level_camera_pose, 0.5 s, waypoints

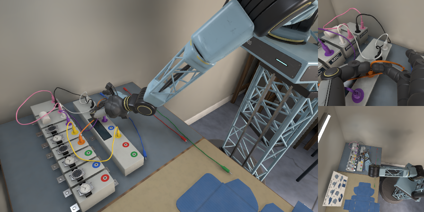R -230 540 649, -82 46 34, 39 1 92, 0, tips 0 -13 155, 30 94 176, 0 10 157, -30 96 176. Base. Camera 612, 6 61 79, 100 -9 0
R443635412418546534539501592000t500500500i500500500m500500500r500500500 B500500500

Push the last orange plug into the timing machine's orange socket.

R443634412418546535539500592020t500488503i500526484m500512502r500526484
